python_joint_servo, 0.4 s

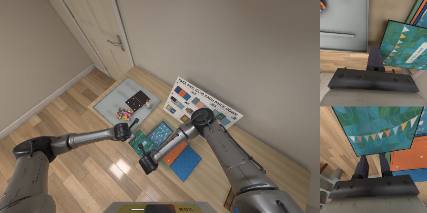R joints 60 -1 -124 112 48 -76 82, 181 52 55, 0 -1 -100, 72 -69 1, 30. L joints 43 48 -89 116 -134 75 -150, 333 203 55, 0 1 -100, -70 -72 0, 0. Torso joints 536. Base. Head 0 66. Camera 220 0 802, 41 0 -91, 0 -100 0
right.servo_j([1.040, -0.012, -2.163, 1.957, 0.846, -1.324, 1.424])
right.gripper.move(0.030)
left.servo_j([0.755, 0.842, -1.560, 2.031, -2.346, 1.307, -2.616])
left.gripper.move(0.000)
torso.move(0.536)
base.move(0.000, 0.000, 0.000)
head.move(-0.001, 1.149)

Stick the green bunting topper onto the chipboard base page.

right.servo_j([1.041, -0.014, -2.162, 1.956, 0.842, -1.321, 1.422])
left.servo_j([0.753, 0.843, -1.560, 2.034, -2.342, 1.305, -2.616])
base.move(0.020, 0.026, -0.212)
